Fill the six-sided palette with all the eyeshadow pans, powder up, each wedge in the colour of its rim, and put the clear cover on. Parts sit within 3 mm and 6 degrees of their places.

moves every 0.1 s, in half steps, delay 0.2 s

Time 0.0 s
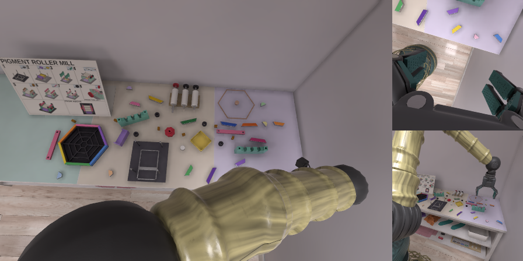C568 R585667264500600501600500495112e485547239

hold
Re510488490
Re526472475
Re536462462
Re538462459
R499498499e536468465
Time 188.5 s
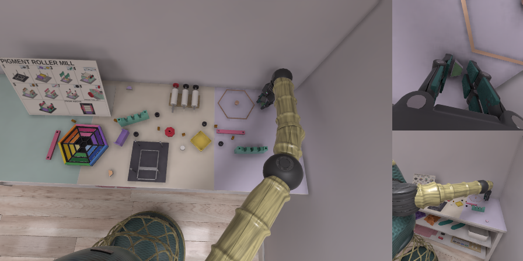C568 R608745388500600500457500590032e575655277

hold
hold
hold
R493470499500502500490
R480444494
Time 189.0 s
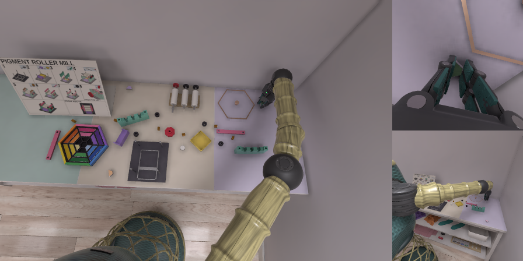C568 R608745388500600500457500590018e575655277

R451430484500504500500
R421438474500506500500e548442455
R404450471499506501500e540450458
R395464468499506504500e531460463
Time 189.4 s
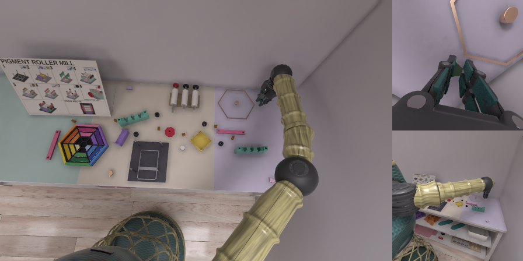C568 R598733385501600500460500592018e583644270

R391476467500506503500e523464475
R390482466499506501500e516472479
R388482467499506501500e509476489
R387486468499506501500e503478494
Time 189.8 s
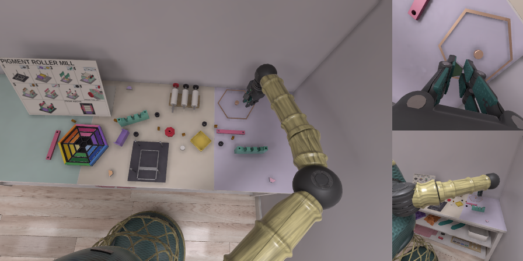C568 R576727378501600501464500593018e589636263

R387490468499506501500e500482497
R388494467499508501500e496488504
R390494468499508501500
R388496467499506501500
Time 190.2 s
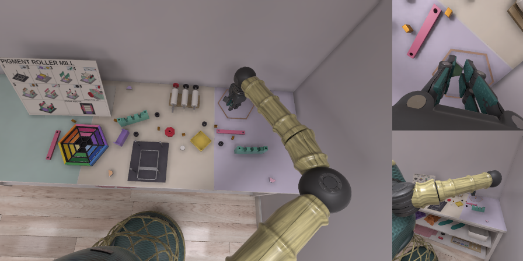C568 R553725371501600500469500595018e589632262

R387496468499506501500e486488514
R388498467499506501500e482496521
R390500468499506501500e477494525
R390500468500506503500e476488524
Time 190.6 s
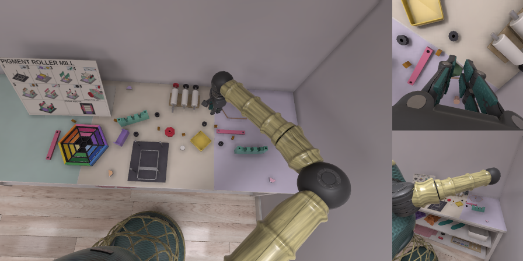C568 R529724364501600500474500596018e586629266

R388502467500506503500e470490530
R391500467500506500500e467496532
R390500468500506500500e460492537
R391502467499506501500e460496537
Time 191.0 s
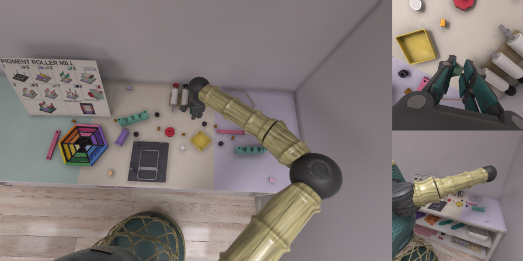C568 R506725358500600500478500598018e580626272

R391502467499506501500e456494538
R393502468499506501500e450494541
R393502468500506500500e447498541
R390500468500506500500e443498542
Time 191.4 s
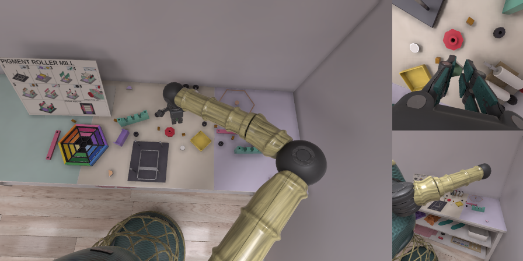C568 R482725351500600500483500598018e570625280

R390502468500506500500e440498542
R391502467500506503500e435498542
R391502467500506503500e435500539
R393500468500506500500e428502541
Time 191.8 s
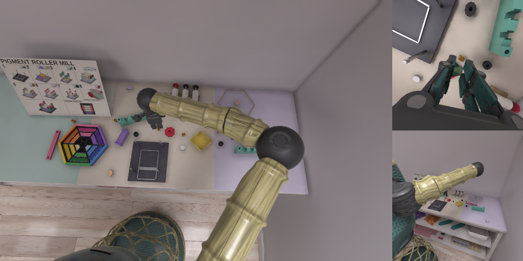C568 R459726344500600500487500599018e557624289

R393500468500506500500e422504541
R390502468500506500500e422504538
R391502467500506500500e419502535
R393502468500506503500e416504532
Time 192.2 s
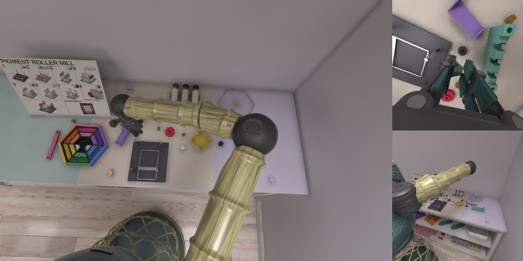C568 R435726337500600500492500600018e540625298

R393502468500506503500e414504529
R391502467500506500500e409508528
R391502467500506500500e411508524
R393504468500506500500e405508521
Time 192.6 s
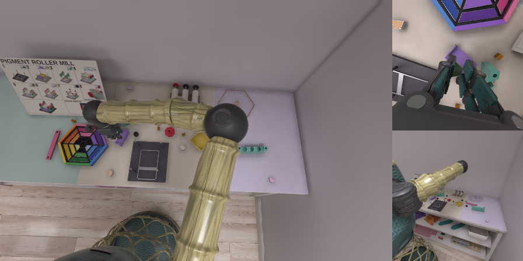C568 R412727330500600500496500600018e521626305

R395504468501506501500e407510517
R398506468501506501500e411510512
R407508471500506503500e417516510
R417510476e422518507
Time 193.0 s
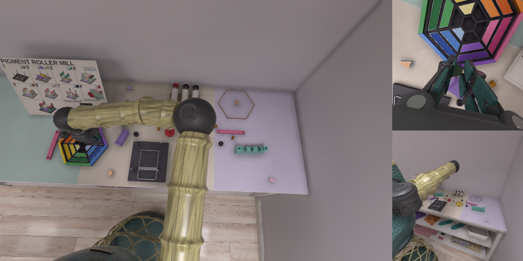C568 R389728323500600500501500600018e501628308

R429516480500504500500e432514503
R442522481500504500500e442518501
R463528489501504501500e465524501
R484532496
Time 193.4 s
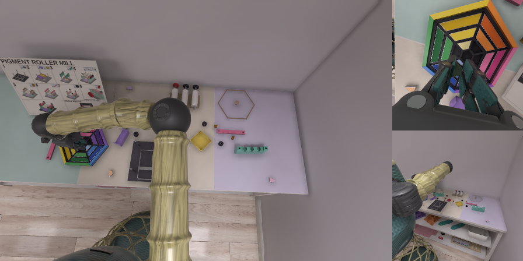C568 R373731319500600499504501600018e485631309

R497532497
R499522499
R500510500500502500500
R500502500
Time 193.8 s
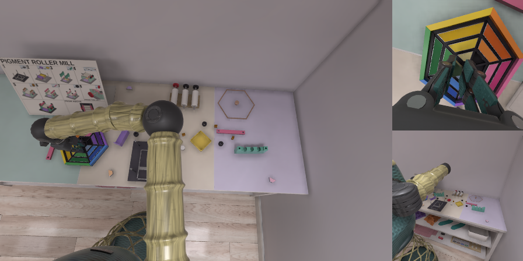C568 R371737318499600500505500600018e483635309

hold
hold
hold
R500500500
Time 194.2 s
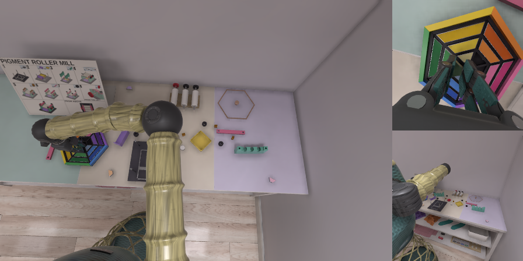C568 R371738318499600500506500600018e482635309

R503502500
hold
hold
hold
R499510499
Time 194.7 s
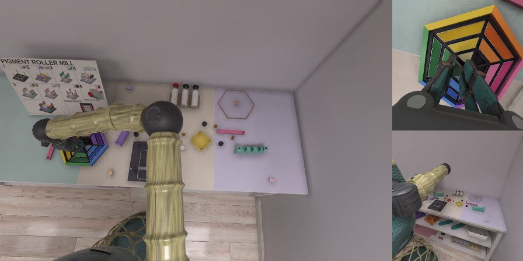C568 R371738318499600500506500600018e483635309

R500520497
R501522499
R500516500500498500510e500512500
R500508500500498500506e501512501
hold
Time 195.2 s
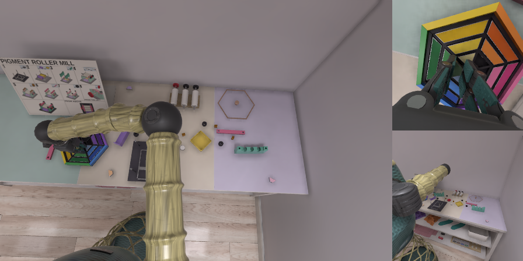C568 R371742318499600500506500600018e482637310

hold
hold
hold
hold
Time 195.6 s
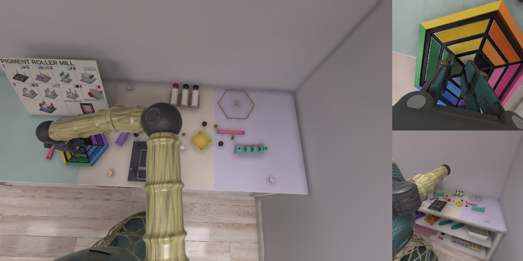C568 R371743318500600500505500600024e482638310

R504472499500502500500
R514444497500502500508e521460499
R540426495500502500500e550452499
R567428488500504500500e572450496
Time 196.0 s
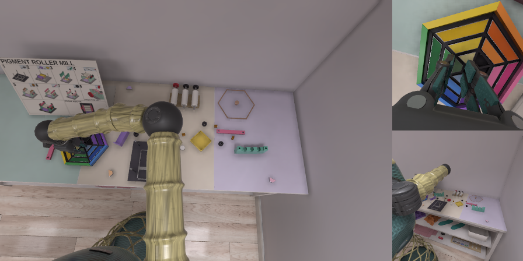C568 R373737318499600500506500600029e484634310

R586438488500506500500e591448492
R599456483499506499500e598458488
R605466483499504499500e602464483
R609474482499504499500e606472479
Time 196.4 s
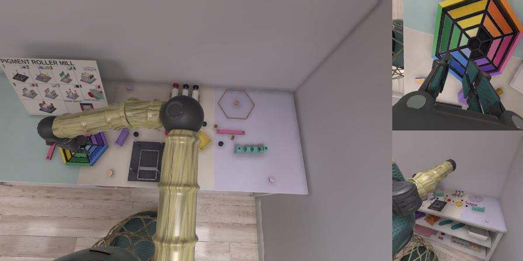C568 R390724315499600501510499600032e502623308

R610482484499504499500e605478475
R613486484499506499500e605478469
R612490482499506499500e608480464
R612490482499504499500e603484459
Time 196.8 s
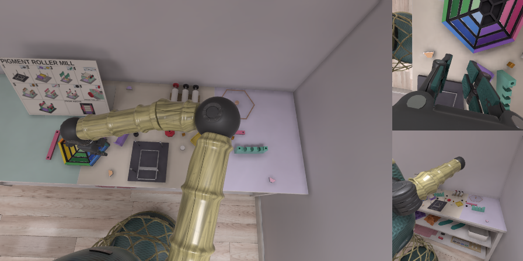C568 R413719311499600501513499599032e525617302

R612494482499504499500e602486455
R609496482499506499500e601488451
R610498484499506499500e601494445
R612498482499504499500e602494438
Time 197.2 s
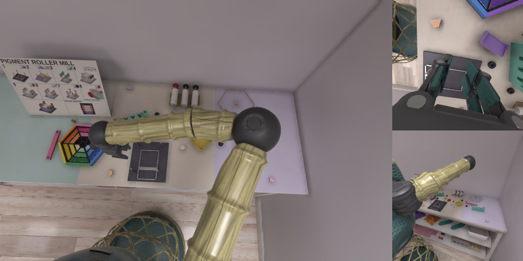C568 R437717308499600501517499599032e548614293

R610500481499504499500e598496434
R609502482499504499500e594496430
R608502484499506499500e594500424
R608502484500506500500e592506417
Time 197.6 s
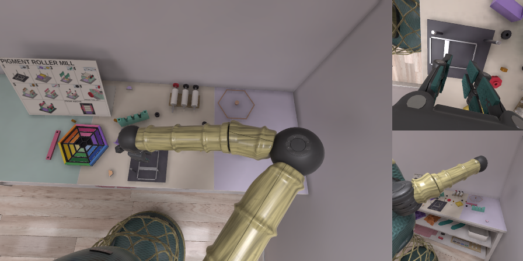C568 R461717304499600500520500598032e569614278

R610504484500504500500e585506413
R610504484499504499500e580504410
R608502484500506497500e578510406
R609502482500506497500e577514399
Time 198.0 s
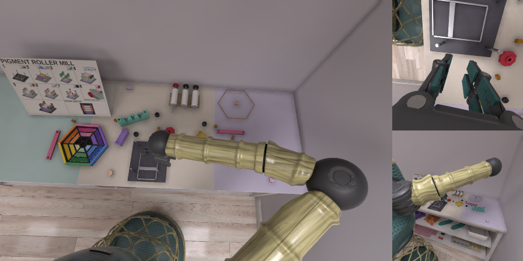C568 R484718300499600500524500597032e589615259

R609502482499504499500e566514398
R609504485499504499500e563516396
R608504486501504499500e556520394
R609504485500506497500e550522394
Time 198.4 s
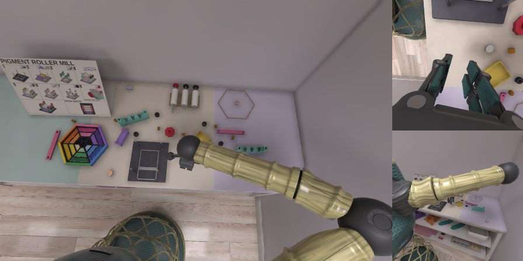C568 R508719297499600500527500596032e604618237

R608504484499506499500e544526391
R610504484e536528394
R608506484500504497500e530530400
R608504486500506497500e526530401
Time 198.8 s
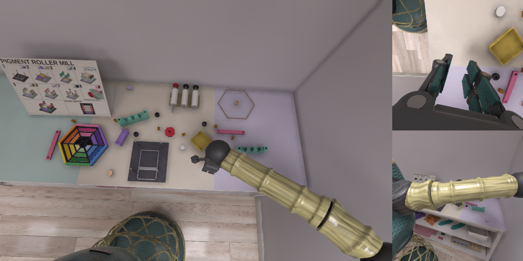C568 R532720293499600500530500595032e614624212

R609506485501506499500
R609508485501504499500
R609510485499504499500
R609510485499506499500
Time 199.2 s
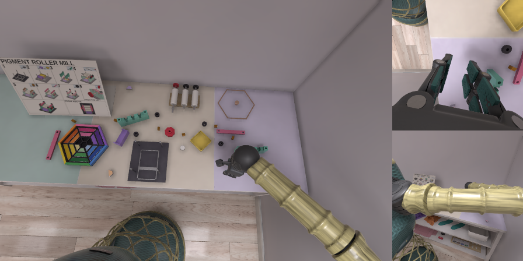C568 R556721289499600501534500594032e618631191

R609512485500506497500
R609512485500504497500
R606516485500504497500
R599518486500506497500
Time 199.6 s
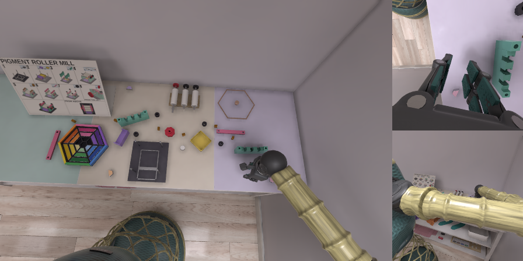C568 R580724286499600500537500593032e619638175

R591522489
R581524490500504497500
R565528492
R550534493501502499500
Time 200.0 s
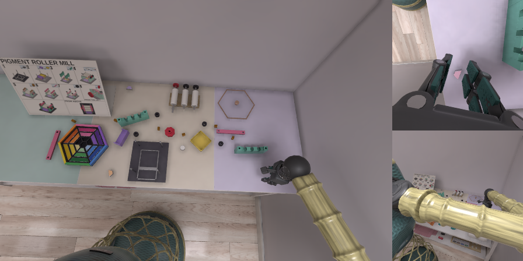C568 R599729283499600500541500591032e619642167

R527536496500502500500
R510536499
R500528500
R497520500501502499500
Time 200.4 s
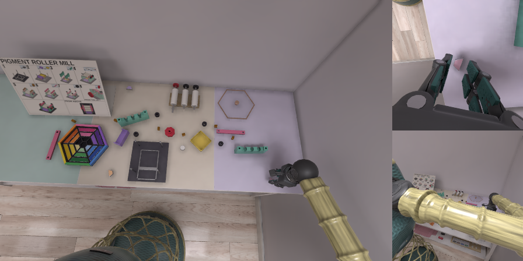C568 R607737282499600500542500591032e619642168

R497510500
hold
hold
hold
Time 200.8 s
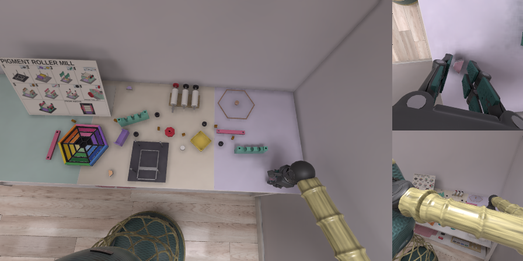C568 R607740281499600501543500590032e619642168

R497498500
R497498500
R496498501
hold
hold
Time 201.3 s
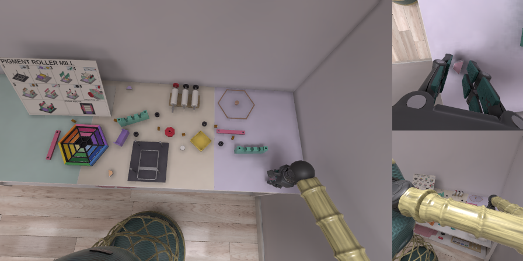C568 R606740282500600501543500590032e619642168

hold
hold
R501508499499500499500
R504518499
R503522500
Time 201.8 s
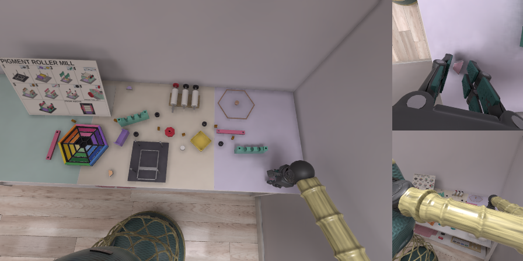C568 R607740282500600501543500590032e619642169

R500520500
R499514499
R499508499
hold
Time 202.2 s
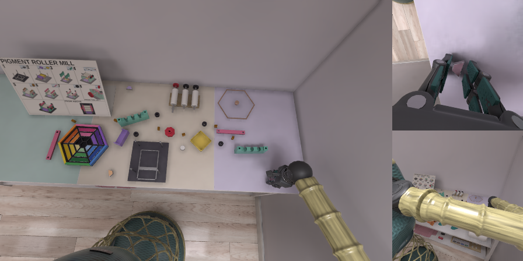C568 R607745282500600500543500590032e619642171

hold
R497498500500500500480
hold
hold
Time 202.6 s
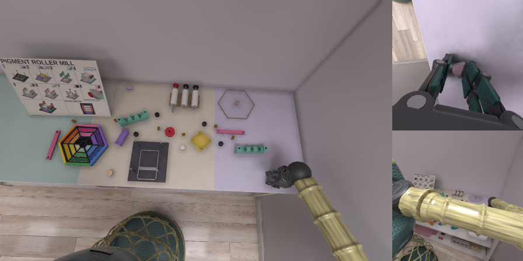C568 R607745281500600500543500590032e619642171

hold
hold
hold
R500498500500500500490
R499494501
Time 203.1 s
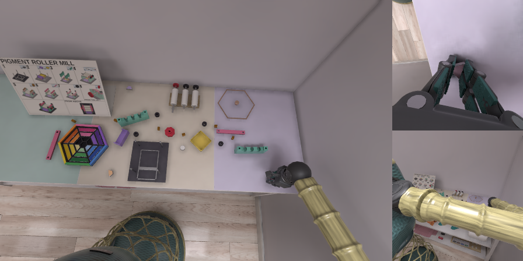C568 R607745281500600500543500590018e619642171

R492472503
R480446503
R452434508500498500500
R422434515500494500500
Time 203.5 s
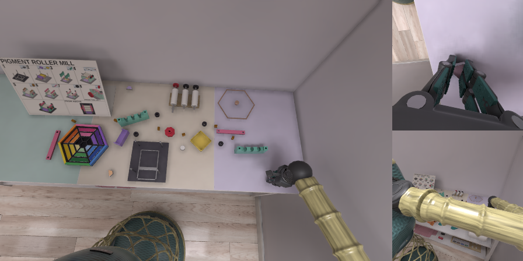C568 R606740282500600500543500590018e619642169

R401444522
R394456524500496500500e503480545
R388464524500494500500e501478552
R390472522499494501500e501478558
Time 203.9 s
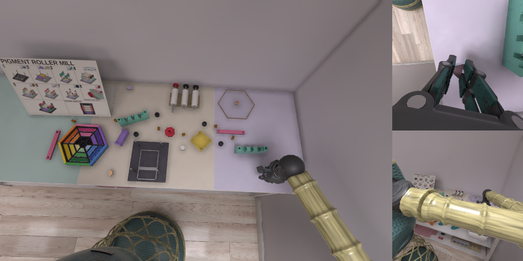C568 R587728286500600501540499592018e619638175

R388476524499494501500e497470571
R390482522e494466576
R392484522501496501500e490466581
R392486522500494503500e488466585
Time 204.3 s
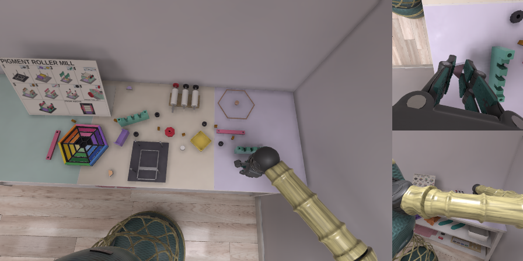C568 R563723291501600500536500593018e618632190

R391488524500494503500
R390488525499496501500
R385486524500496500500e471466602
R388488524501494501500e466472602
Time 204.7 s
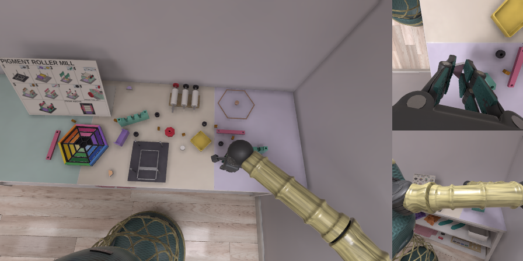C568 R540720296500600500532500595018e614624210

R390492522500494503500e459474603
R391492524500496503500e451472604
R388494524500496500500e446478607
R388492524500494500500e439480606
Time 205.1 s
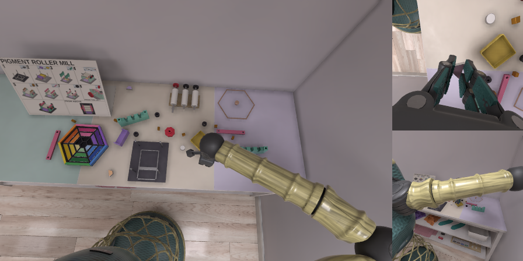C568 R516718301500600500529500596018e605618233

R388494524501494501500e436484600
R390494525501494501500e430484597
R391494524e430488592
R391492524500496503500e423490587
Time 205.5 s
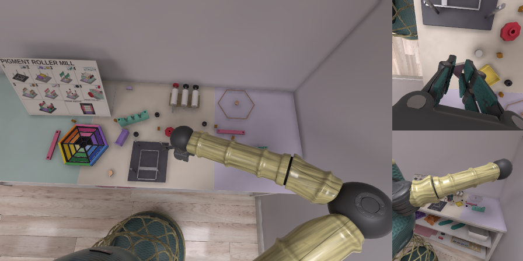C568 R492717306500600500525500597018e591614256

R388492524500494503500e418492584
R388494524501494501500e412492582
R390496525501496501500e412498576
R390494525501496501500e408502572
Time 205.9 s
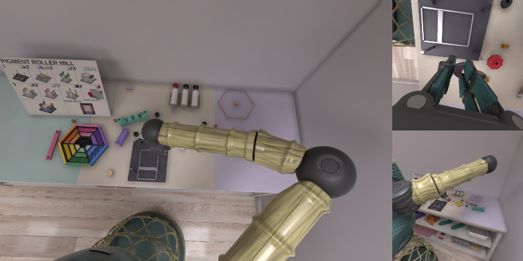C568 R468715311500600500521500598018e573611275

R391496524500494500500e408502566
R391496524500494500500e404504562
R391498524501494501500e405504555
R388500524e404506550
